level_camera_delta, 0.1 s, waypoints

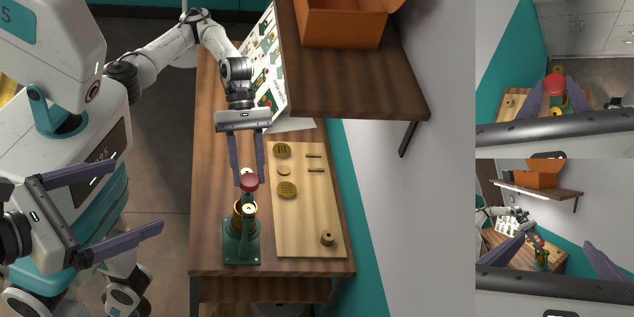R -123 619 488, 74 27 62, 63 7 -78, 128. L 89 899 772, 15 67 -72, -98 1 -20, 47. Base. Camera 1154, 5 73 68, 100 -7 0

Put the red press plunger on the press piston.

R501501500 L500503500501499501515 B500500500
